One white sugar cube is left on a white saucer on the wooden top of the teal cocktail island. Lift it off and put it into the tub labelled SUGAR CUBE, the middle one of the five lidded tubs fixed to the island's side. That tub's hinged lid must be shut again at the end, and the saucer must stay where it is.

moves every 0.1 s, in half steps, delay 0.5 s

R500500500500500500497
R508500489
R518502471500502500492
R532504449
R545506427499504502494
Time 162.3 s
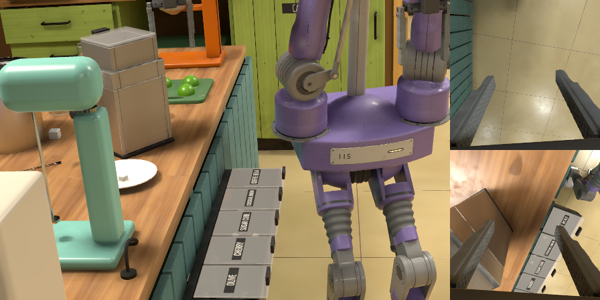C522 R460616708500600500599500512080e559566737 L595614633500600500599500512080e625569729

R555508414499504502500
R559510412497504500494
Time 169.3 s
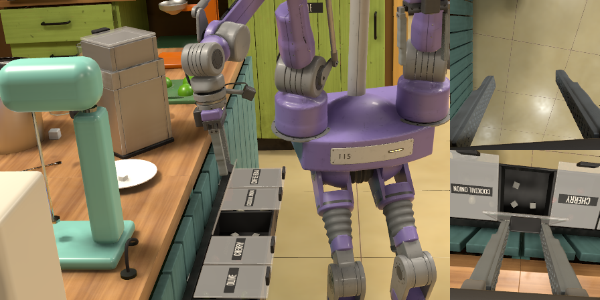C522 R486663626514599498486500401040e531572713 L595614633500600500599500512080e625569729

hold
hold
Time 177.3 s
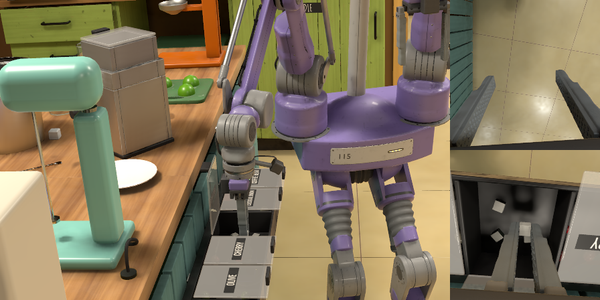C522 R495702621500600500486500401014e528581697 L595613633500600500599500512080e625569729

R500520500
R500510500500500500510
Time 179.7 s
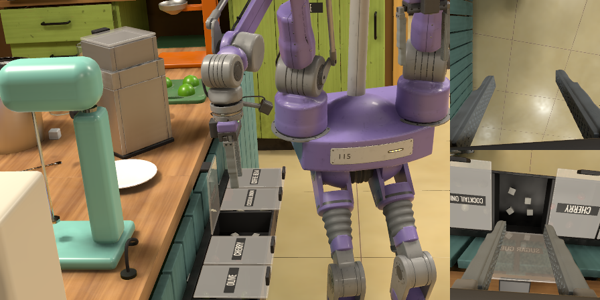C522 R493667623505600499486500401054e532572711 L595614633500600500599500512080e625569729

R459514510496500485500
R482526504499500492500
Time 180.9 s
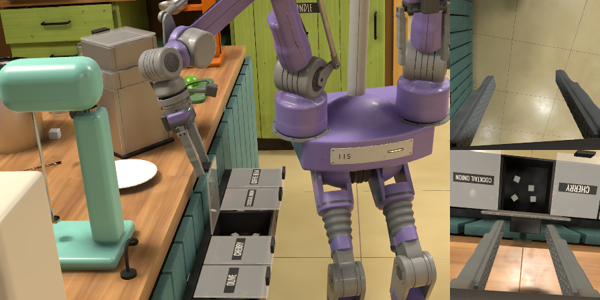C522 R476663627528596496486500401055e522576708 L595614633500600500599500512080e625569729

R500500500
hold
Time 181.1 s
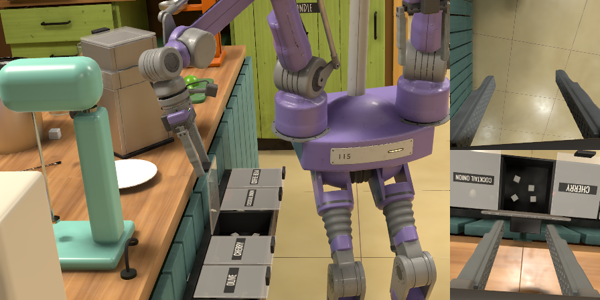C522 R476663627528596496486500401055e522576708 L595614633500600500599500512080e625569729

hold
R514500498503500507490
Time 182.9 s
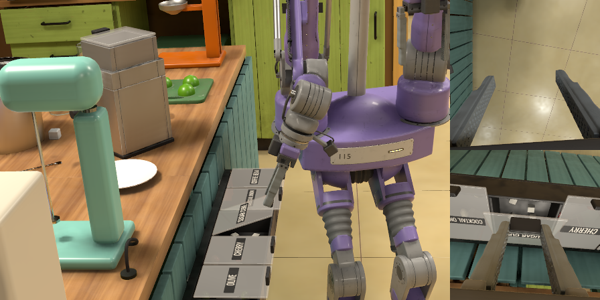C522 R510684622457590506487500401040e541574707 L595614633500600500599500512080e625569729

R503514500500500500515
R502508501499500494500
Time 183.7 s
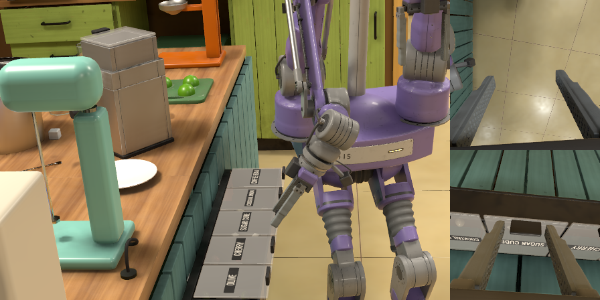C522 R512694622444583508487500401054e544580697 L595614633500600500599500512080e625569729

hold
R508482499500500500503
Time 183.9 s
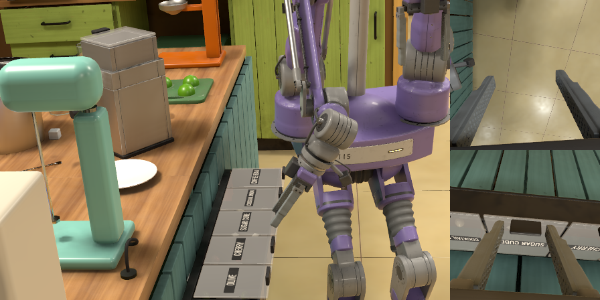C522 R512693622445583507487500401054e544580697 L595613633500600500599500512080e625569729

R520462497498500499509
R530442497
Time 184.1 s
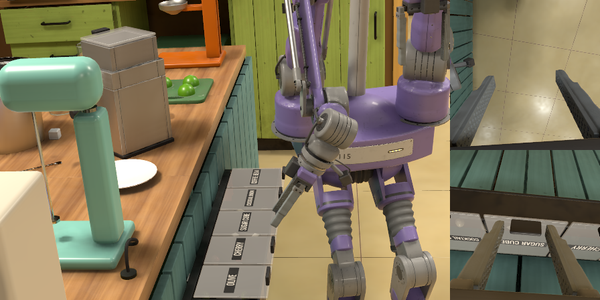C522 R512693622445583507487500401054e544580697 L595613633500600500599500512080e625569729

R535430496501500498503
R531438495
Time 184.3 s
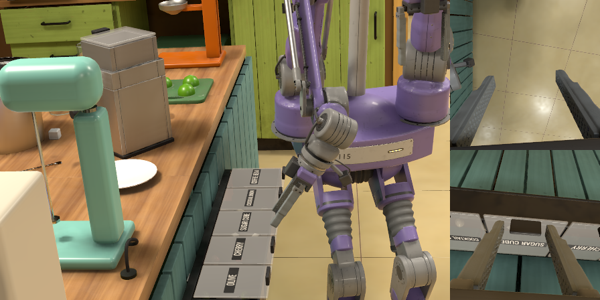C522 R512693622445583507487500401054e544580697 L595614633500600500599500512080e625569729

R522456496
R511478498
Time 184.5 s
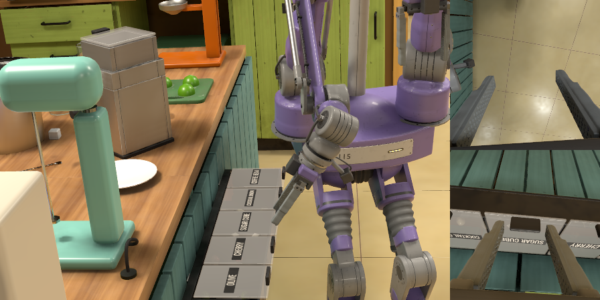C522 R514691622445583507487500401058e544579698 L595614633500600500599500512080e625569729

hold
hold
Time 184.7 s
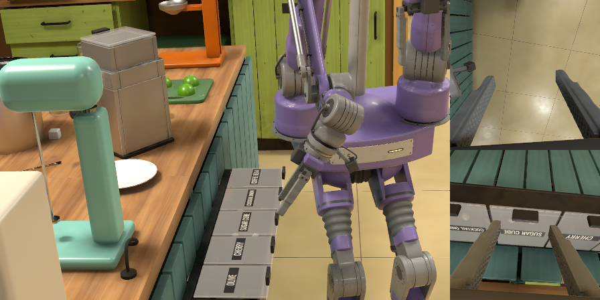C522 R517684622446584507487500401066e545577701 L595614633500600500599500512080e625569729

hold
hold
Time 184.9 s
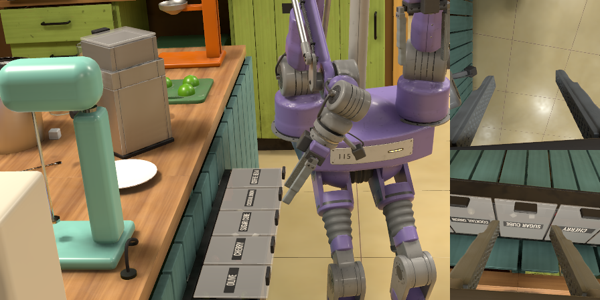C522 R520678621446584507486500401066e545575705 L595613633500600500599500512080e625569729

hold
hold
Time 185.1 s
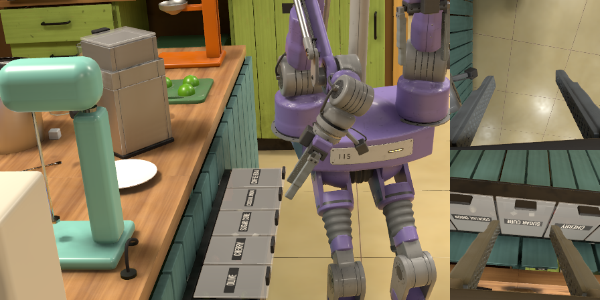C522 R521676621446584508486500401066e545574706 L595614633500600500599500512080e625569729

hold
hold
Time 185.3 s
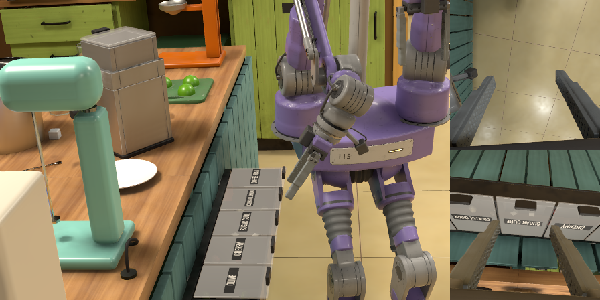C522 R521676621446584508486500401066e545575706 L595614633500600500599500512080e625569729

hold
hold
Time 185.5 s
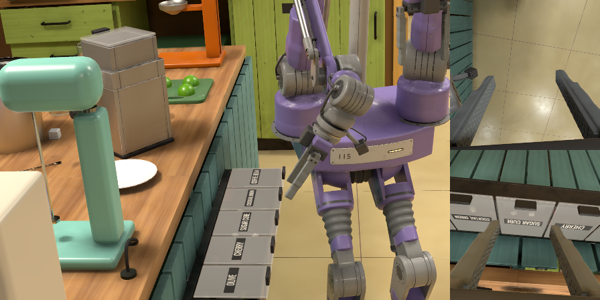C522 R521676621446584508486500401066e545575706 L595614633500600500599500512080e625569729

hold
hold
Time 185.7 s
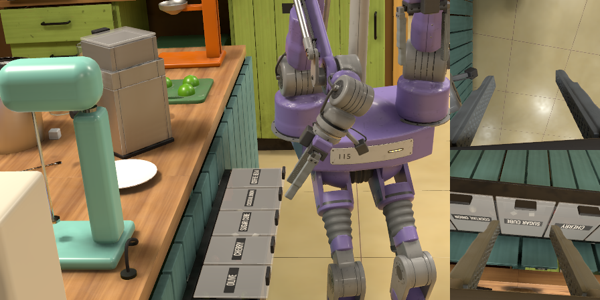C522 R521676621446584508486500401066e545575706 L595614633500600500599500512080e625569729

hold
hold
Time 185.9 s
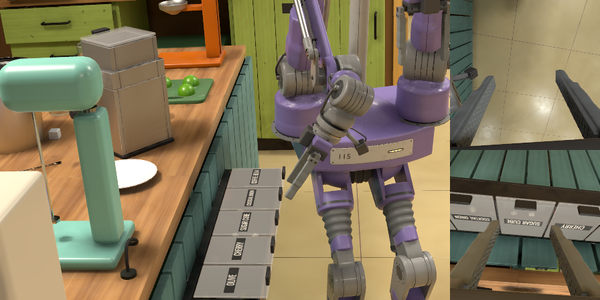C522 R521676621446584508486500401066e545575706 L595614633500600500599500512080e625569729

hold
hold
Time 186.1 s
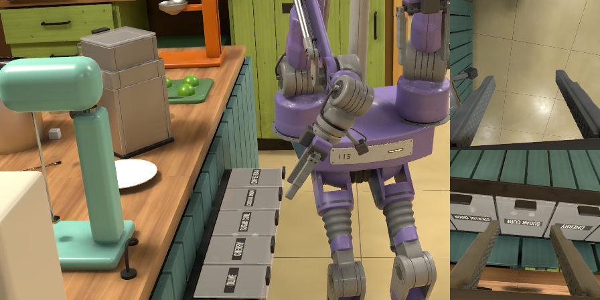C522 R521676621446584508486500401066e545575706 L595614633500600500599500512080e625569729

hold
hold
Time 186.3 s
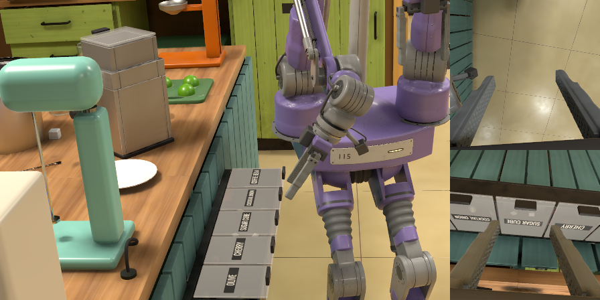C522 R521676621446584508486500401066e545575706 L595614633500600500599500512080e625569729

hold
hold
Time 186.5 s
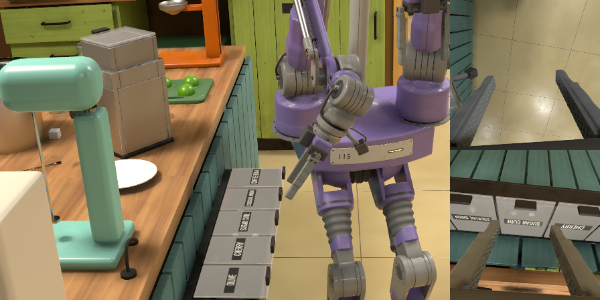C522 R521676621446584508486500401066e545575706 L595614633500600500599500512080e625569729

done
